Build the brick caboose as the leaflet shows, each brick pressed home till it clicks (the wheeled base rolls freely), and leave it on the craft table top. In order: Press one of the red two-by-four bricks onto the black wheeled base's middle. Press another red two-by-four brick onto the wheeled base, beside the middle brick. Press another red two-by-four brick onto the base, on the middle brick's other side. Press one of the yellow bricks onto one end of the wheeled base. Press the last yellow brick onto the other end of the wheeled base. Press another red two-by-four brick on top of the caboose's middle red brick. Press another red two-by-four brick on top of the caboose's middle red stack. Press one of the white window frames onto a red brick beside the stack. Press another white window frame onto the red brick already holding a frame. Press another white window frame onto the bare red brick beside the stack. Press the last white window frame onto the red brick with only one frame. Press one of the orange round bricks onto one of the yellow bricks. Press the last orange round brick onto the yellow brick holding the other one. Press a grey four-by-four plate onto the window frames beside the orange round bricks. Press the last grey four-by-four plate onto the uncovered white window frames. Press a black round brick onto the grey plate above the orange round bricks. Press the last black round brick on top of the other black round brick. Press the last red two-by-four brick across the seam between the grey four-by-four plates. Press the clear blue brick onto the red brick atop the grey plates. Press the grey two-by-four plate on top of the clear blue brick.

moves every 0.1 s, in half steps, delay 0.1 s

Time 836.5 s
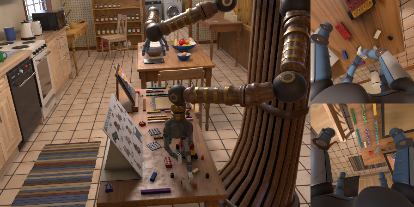C523 R495630809500600500417500444195t500390679i609500679m500609679r391500679e496577706 L517680533499600500595501532010t500515678i615500677m500485678r385500677e609590487

L494470585500516500500e449492518
L500472590500516500500e450496523
L507474590500514500500e456500524
L519478589500514500500e463504524
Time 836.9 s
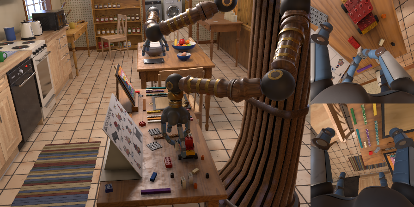C523 R495630809500600500417500444195t500390679i609500679m500609679r391500679e496577706 L515673553500600499598501519010t500515678i615500677m500485678r385500677e598589492

L529486587500516500500e470508524
L531496583503516500500e472512527
L529504575502514499500e472514527
L521508561500508500500e474514528
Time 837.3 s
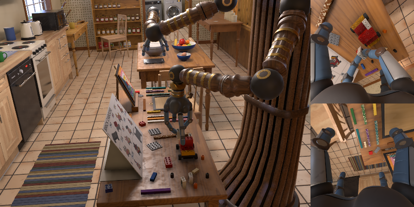C523 R495630809500600500417500444195t500390679i609500679m500609679r391500679e496577706 L521671572499600500600501508010t500515678i615500677m500485678r385500677e592591497

L515510548500504500500e478512525
L509510530
L506508515
L503502505503500500500
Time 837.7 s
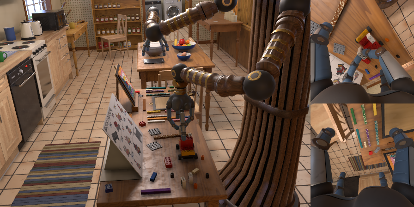C523 R495630809500600500417500444195t500390679i609500679m500609679r391500679e496577706 L523673581500600499600500505010t500515678i615500677m500485678r385500677e589593501

hold
hold
hold
L503504500498500501500
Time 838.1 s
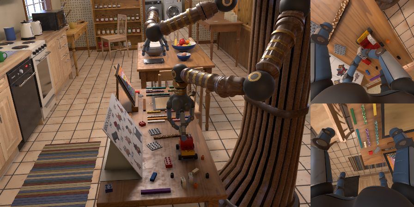C523 R495630809500600500417500444195t500390679i609500679m500609679r391500679e496577706 L523674582500600500600500505010t500515678i615500677m500485678r385500677e589593501

L503512500
L504518499
L503522498500502500500
L503526498
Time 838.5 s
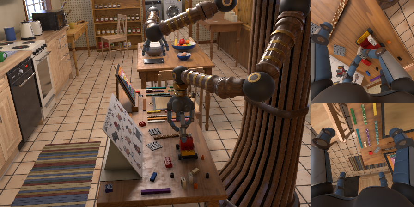C523 R495630809500600500417500444195t500390679i609500679m500609679r391500679e496577706 L523678582499600499600501504010t500515678i615500677m500485678r385500677e589595502

L503526500
L503522500
L502518499
L503512498
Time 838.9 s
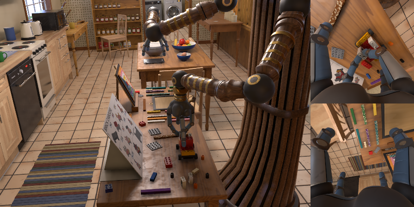C523 R495630809500600500417500444195t500390679i609500679m500609679r391500679e496577706 L523683582500600499600501504010t500515678i615500677m500485678r385500677e590597503

L503506498
L502502496
L504502495
L504502495t500487492m500517490
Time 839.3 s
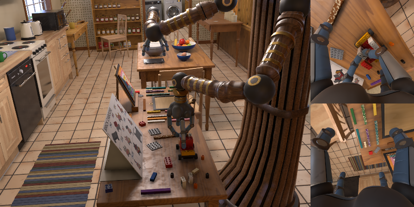C523 R495630809500600500417500444195t500390679i609500679m500609679r391500679e496577706 L523684581499600499600501504010t500515678i615500677m500485678r385500677e591598503

L503502498
L502502499
hold
L503502500
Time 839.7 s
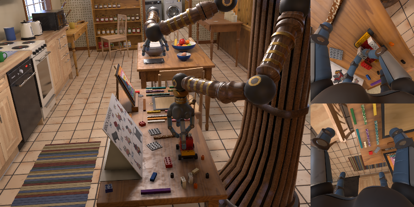C523 R495630809500600500417500444195t500390679i609500679m500609679r391500679e496577706 L523685581499600499600501504010t500514678i615500677m500485678r385500677e591598503

L503504500
L502504499
L503506498
Le492496503
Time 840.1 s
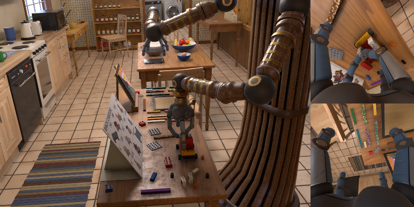C523 R495630809500600500417500444195t500390679i609500679m500609679r391500679e496577706 L523685581499600500600501504010t500514678i615500677m500485678r385500677e591598503

hold
hold
hold
L502504499
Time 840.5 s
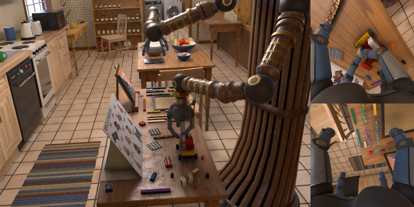C523 R495630809500600500417500444195t500390679i609500679m500609679r391500679e496577706 L523686581499600499600501504010t500514678i615500677m500485678r385500677e591597503

L502506499
L503508498
L503508498
hold
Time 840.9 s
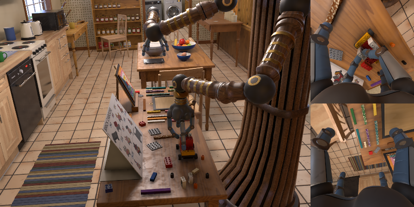C523 R495630809500600500417500444195t500390679i609500679m500609679r391500679e496577706 L523686581499600500600501504010t500514678i615500677m500485678r385500677e591598503

hold
L502504499
L502502499
L503500498
